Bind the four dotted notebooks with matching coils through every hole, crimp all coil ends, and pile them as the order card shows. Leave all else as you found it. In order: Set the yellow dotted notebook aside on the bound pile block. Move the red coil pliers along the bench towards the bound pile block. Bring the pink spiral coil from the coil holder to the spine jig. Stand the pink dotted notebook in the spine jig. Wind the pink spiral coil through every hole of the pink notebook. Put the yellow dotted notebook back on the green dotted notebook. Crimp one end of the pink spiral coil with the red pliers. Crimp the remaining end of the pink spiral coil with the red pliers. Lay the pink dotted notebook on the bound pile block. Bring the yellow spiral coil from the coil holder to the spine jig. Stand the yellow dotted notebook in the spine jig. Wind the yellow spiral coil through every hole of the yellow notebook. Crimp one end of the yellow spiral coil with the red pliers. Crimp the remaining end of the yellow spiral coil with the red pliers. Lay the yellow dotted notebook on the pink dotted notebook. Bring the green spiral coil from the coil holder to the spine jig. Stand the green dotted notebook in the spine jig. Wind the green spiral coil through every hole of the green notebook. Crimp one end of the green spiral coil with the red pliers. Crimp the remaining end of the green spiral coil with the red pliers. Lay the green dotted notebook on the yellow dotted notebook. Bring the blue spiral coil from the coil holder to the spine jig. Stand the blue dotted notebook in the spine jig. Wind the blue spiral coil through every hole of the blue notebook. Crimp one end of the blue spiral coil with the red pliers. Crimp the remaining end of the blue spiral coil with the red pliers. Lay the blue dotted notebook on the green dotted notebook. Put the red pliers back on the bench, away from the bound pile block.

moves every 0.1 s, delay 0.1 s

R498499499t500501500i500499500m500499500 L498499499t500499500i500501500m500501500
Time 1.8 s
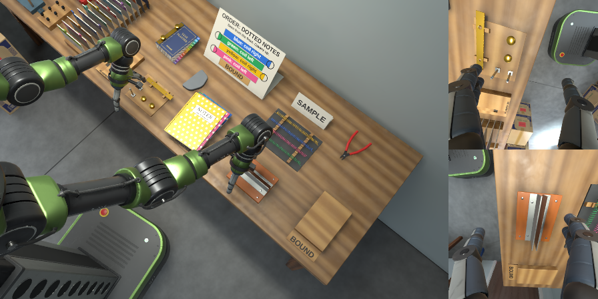C570 R512803341500600500552500585126t500425646i512574647m488574647e453721309 L410803418500600500447500415126t500575645i512426647m488426647e360715378

R504500503502498497500t500509500i500491500m500491500 L493503501501505499500t500491500i500509500m500509500
R512503508506494492500t500512500i500488500m500488500 L486509503503512498500t500488500i500512500m500512500
R512502506507485491500t500511500i500489500m500489500 L474514505505521497500t500489500i500511500m500511500
R501499496505475493500t500510499i500490499m500490499 L464517506507529496500t500489500i500511500m500511500
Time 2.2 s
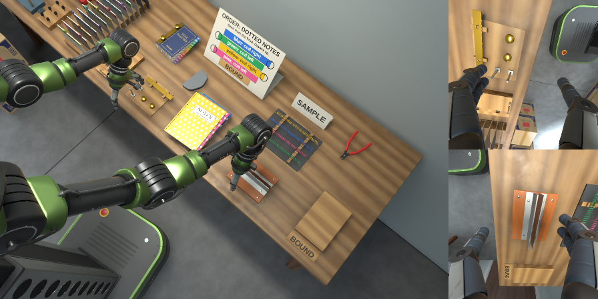C570 R515804343505600505547493588109t500436646i512562647m488562647e452722308 L407805419502600502438503421110t500564646i512437647m488437647e357718375

R489495486501467496500t500511500i500489500m500489500 L454516505508534497500t500489500i500511500m500511500
R481494479499463498500t500511500i500489500m500489500 L447512503508536499500t500489500i500511500m500511500
R479493477498462499500t500512500i500488500m500488500 L441505499507537502500t500489500i500511500m500511500
R479493477498462499500t500511500i500489500m500489500 L437499495506537504500t500489500i500511500m500511500
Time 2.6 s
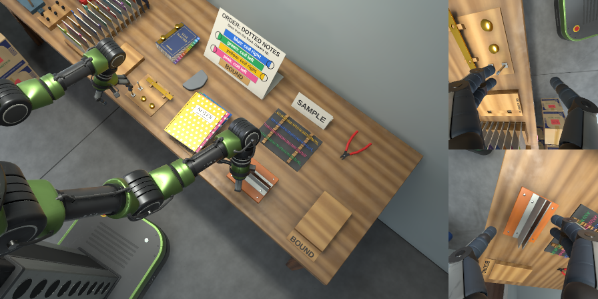C570 R511803338506599508509491599083t500449646i512550647m488550647e440730301 L391810420506599509413510452085t500551646i512450647m488450647e343730364

R480493477497463499500t500511500i500489500m500489500 L435493492505536507500t500489500i500511500m500511500
R480493478497463499500t500511500i500488500m500488500 L434488489503536510500t500489500i500512500m500512500
R480494478497462499500t500512500i500488500m500488500 L436484485501535512500t500489500i500512500m500512500
R480494478497462499500t500512500i500488500m500488500 L438482482500535514500t500488500i500512500m500512500
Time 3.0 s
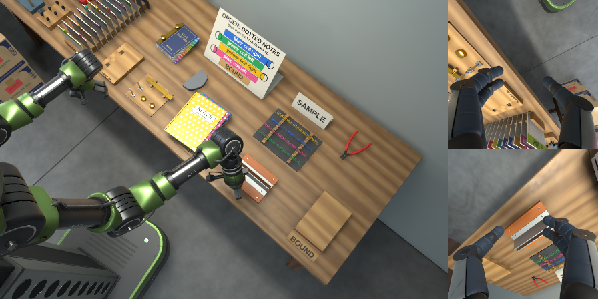C570 R505800331503600507466494594057t500462646i512536647m488536647e428736292 L369807417502599511400503493058t500538646i512463647m488463647e327737350

R480494477497462499500t500512500i500488500m500488500 L442481480498534515500t500488500i500512500m500512500
R480493477497462499500t500504499i500497499m500497499 L446482479497534517500t500498499i500502499m500502499
R479494477498462500500t500512497i500490498m500490498 L455484480496530516500t500491497i500507498m500507498
R480494477498462500500t500502499i500498499m500498499 L465488483496526514500t500495500i500505500m500505500
